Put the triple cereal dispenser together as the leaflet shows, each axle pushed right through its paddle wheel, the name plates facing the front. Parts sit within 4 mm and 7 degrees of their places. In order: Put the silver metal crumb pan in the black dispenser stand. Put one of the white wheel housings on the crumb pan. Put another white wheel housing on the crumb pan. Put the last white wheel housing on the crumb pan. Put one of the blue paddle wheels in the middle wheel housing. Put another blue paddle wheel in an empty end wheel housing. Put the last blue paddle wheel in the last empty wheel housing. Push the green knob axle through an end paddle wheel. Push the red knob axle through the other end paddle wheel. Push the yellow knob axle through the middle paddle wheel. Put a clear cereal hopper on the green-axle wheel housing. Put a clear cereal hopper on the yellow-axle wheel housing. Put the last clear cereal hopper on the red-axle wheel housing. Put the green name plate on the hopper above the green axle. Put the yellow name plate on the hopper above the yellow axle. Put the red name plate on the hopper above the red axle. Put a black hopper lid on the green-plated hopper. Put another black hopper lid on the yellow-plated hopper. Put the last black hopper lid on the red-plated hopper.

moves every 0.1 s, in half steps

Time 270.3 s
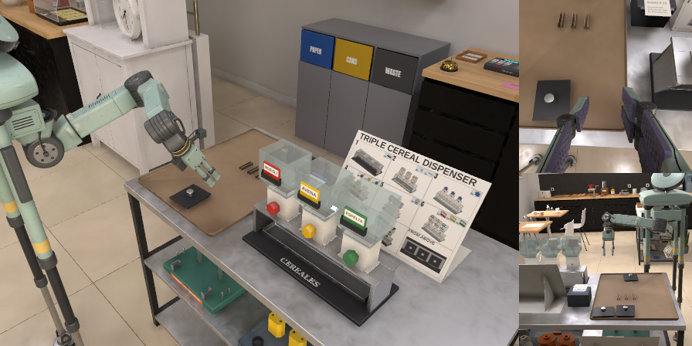C533 R460682523536587535572498431044e406636583

R436554568477494527500
R438554567484496520500e450522584
R439556569488496515500e437504581
R439552569
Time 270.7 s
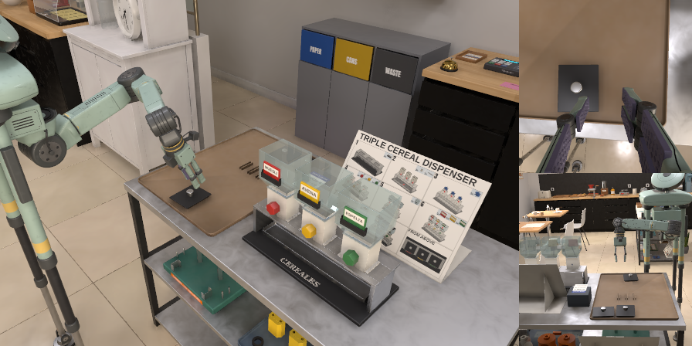C533 R447694538524594526574500433044e394640602

R442548566
R452542557
R464530542
R480516522
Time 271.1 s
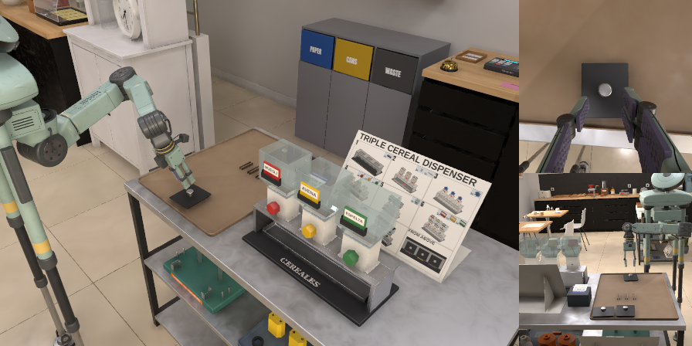C533 R437701549523594526574500433044e383643613

hold
R500500500
R500500500
R501502502
R507516502
